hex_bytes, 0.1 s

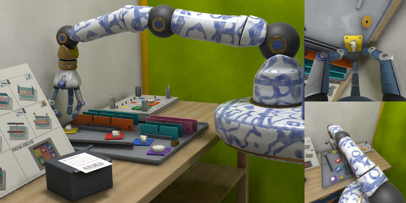R -296 421 1623, -9 100 2, -84 -8 54, 40, tips 0 -29 147, 24 14 146, -24 14 146. Base. Camera 1286, -1 24 97, 100 4 0

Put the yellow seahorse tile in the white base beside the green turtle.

7FB7FC807800800800B68800800800800800800800800800800800800
